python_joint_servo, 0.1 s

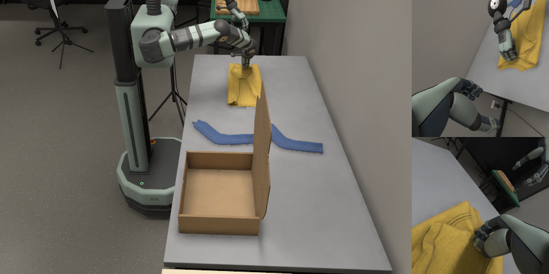R joints 103 -16 42 62 3 -28 -70, 488 186 792, -1 0 -100, 1 100 0, 0, tips 14 40 99, 17 52 104, 4 53 104, -10 54 103. L joints 162 37 -29 106 -16 -27 -65, 456 411 927, -1 0 -100, -86 51 1, 60, tips 13 -3 105, 17 -76 105, 4 -75 106, -11 -76 102. Torso joints 651. Base. Camera 338 -1561 1702, -3 78 -63, 100 3 0
right.servo_j([1.799, -0.279, 0.730, 1.081, 0.055, -0.494, -1.227])
right.gripper.move(0.000)
right.move_thumb(0.014, 0.040, 0.099)
right.move_index(0.017, 0.052, 0.104)
right.move_middle(0.004, 0.053, 0.104)
right.move_ring(-0.010, 0.054, 0.103)
left.servo_j([2.833, 0.638, -0.510, 1.845, -0.288, -0.474, -1.132])
left.gripper.move(0.060)
left.move_thumb(0.013, -0.003, 0.105)
left.move_index(0.017, -0.076, 0.105)
left.move_middle(0.004, -0.075, 0.106)
left.move_ring(-0.011, -0.076, 0.102)
torso.move(0.651)
base.move(0.000, 0.000, 0.000)

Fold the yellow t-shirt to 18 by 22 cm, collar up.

right.servo_j([1.794, -0.274, 0.725, 1.083, 0.053, -0.494, -1.231])
right.gripper.move(0.013)
right.move_thumb(0.012, 0.026, 0.104)
right.move_index(0.017, 0.054, 0.105)
right.move_middle(0.004, 0.055, 0.104)
right.move_ring(-0.010, 0.055, 0.102)
left.servo_j([2.831, 0.639, -0.508, 1.842, -0.287, -0.474, -1.132])
left.move_index(0.017, -0.075, 0.105)
left.move_ring(-0.010, -0.076, 0.102)
